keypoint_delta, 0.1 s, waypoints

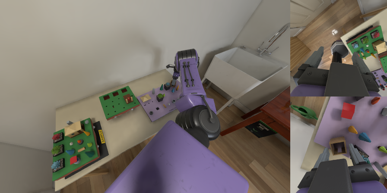R 274 646 673, 0 100 0, -34 0 -94, 65. L -523 377 -106, 0 100 0, 26 0 97, 94. Base. Head -45 53. Camera 718, 0 80 60, 100 0 0

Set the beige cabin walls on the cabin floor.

R499523500500500502501501502 L500500500500500500500500500 B499500500 E504500
